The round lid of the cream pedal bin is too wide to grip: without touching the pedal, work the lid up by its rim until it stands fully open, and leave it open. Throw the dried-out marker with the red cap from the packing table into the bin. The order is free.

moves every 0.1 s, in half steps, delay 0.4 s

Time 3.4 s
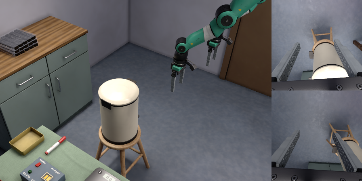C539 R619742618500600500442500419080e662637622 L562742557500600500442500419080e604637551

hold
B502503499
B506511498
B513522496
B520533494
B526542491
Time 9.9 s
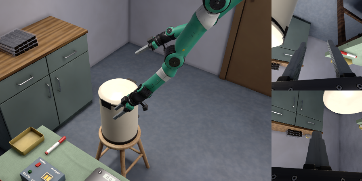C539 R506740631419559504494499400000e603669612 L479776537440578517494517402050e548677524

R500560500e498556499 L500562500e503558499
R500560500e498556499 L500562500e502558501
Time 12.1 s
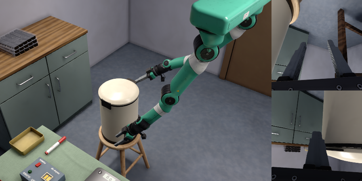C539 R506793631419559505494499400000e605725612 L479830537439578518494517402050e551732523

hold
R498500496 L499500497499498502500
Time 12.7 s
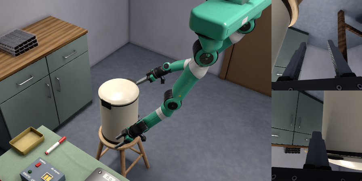C539 R506797631419559505494499400000e605728612 L479833536439578517494517402050e552735523

R491408483500496507500 L481472442495466520500
R493390489501496510500 L482468440493464519500
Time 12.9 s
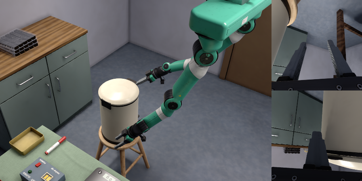C539 R504796629419559505494499400000e604727611 L478832535436576514498517401050e553736523

R487376483500494512500 L483464439493464516500e527508502
R481368477499494513500 L482458440494464515500
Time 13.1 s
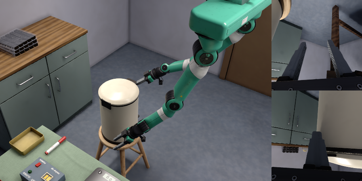C539 R502792625419558504495499400000e605728609 L476830530431572507507517402050e556737523

R474366469499492513500 L485456442495462513500
R471366459499492513500 L487450443495460513500
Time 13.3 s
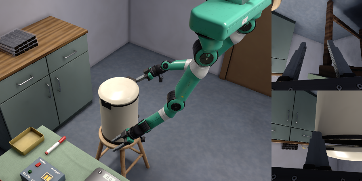C539 R502783624417556503496499400000e609731607 L475828525427568499516516403050e557737523

R462368450501492514500 L485444451497460510500
R456374441501492514500 L481436458499462509500
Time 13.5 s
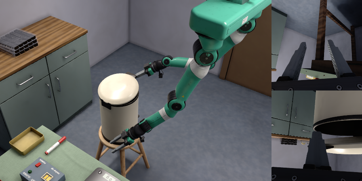C539 R500772623415553502497499400000e611732606 L473825520424564490525515404050e559738523

R451382434500494512500 L476426470504462505500
R445390423500494512500 L472418481510462503500
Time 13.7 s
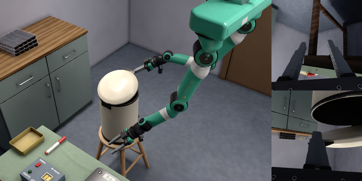C539 R498761620414550500500499400000e611732606 L472821515424561480535514408050e561738523

R439400415498494511500 L465410496515464498500
R434410407498494511500 L461406503522468494500
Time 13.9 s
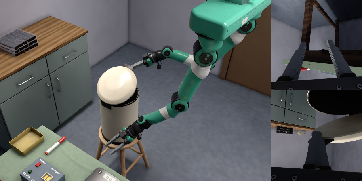C539 R495750615412547498502499400000e608731605 L470815511425559471545515412050e563739524

R430424403499494509500 L461406503524470491500
R429434397500494507500 L465410496526472488500
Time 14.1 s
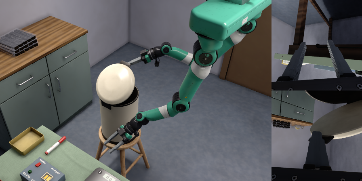C539 R491741609410544497503499400000e604728603 L468809509428559464555517418050e563739524

R426448393 L475418480525472485500
R426460393500496504500 L484426465524472484500
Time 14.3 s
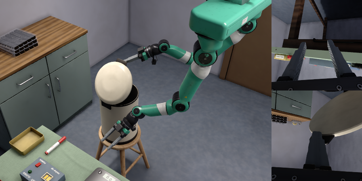C539 R485733602409541495505499400000e599725601 L465801509432562460563521425050e562739525

R431472401 L496438449519472483500
R439484410 L505446440517470482500
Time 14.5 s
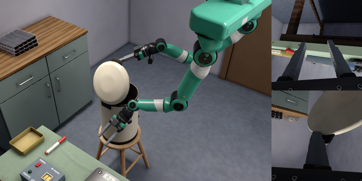C539 R479727593408539494507500400000e594720597 L462793509438567460570524432050e559738525

R451492429499500502500 L516454435516470481500
R463498445 L521460429516468481500
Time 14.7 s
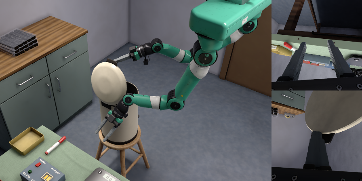C539 R472723584408538493508500400000e588714593 L460786507444573461576526440050e555736525

R479500469 L530466427516468481500
R490498489 L535470425513466482500
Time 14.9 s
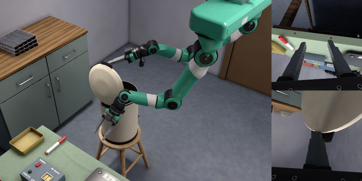C539 R467721576408538492508500400000e583708589 L460781502451578460582525448050e551735523

R488482528501504503500 L541472427513466482500
R480462560499508506500 L546474427511466481500
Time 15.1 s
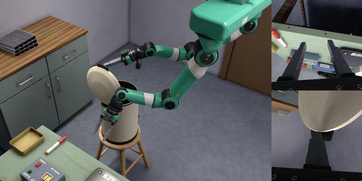C539 R463720571407537493508499400000e580702586 L462778496459582460587522457050e547733522

R474446587499514509500 L549474429511466481500
R475444590499514509500 L548476435510468483500
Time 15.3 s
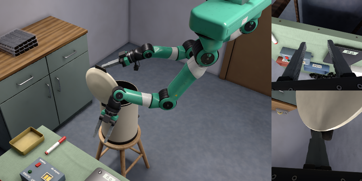C539 R462720569407537492508499400000e579700585 L464775490467586460592520466050e544731519

R484460565 L535482456507476488500
R491478534 L519492476
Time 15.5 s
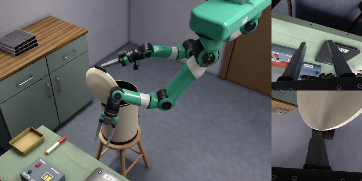C539 R461718573407536494506499400000e578699586 L468773483476589461596516476050e541730516

R498496511500502500500 L506498494
R499500502
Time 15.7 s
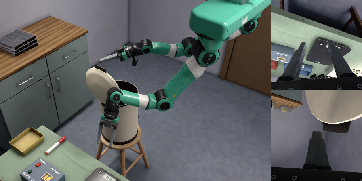C539 R458713581406533498502499400000e577697589 L472770478484591462598511486050e539728513

hold
hold
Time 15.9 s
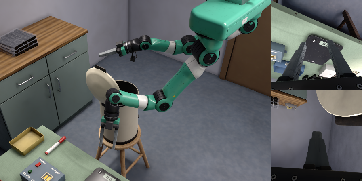C539 R457710585405532500500499400000e576696591 L475769475488592463599509491050e538727512

B499500499
B498506492
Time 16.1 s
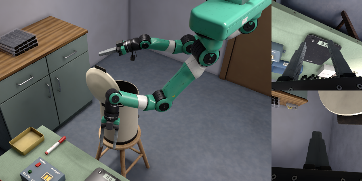C539 R457710585405532500500499400000e576696591 L475769475489592463599509492050e538727511

B494517480
B491530464
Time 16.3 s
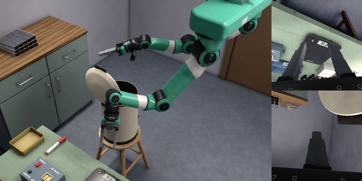C539 R457710585405532500499499400000e576696591 L475769475489592462599509492050e537727512

B487542449
B485553437
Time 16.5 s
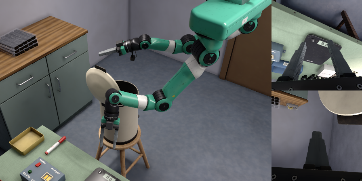C539 R457710585405532501499499400000e576696590 L474770475489592463599508491050e537727511

B483560429
B482565423
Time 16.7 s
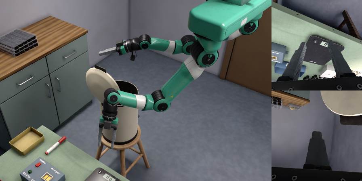C539 R456710587405532505495499400000e576696587 L469770476487592463599509487050e533727510

B481567421
B482566422
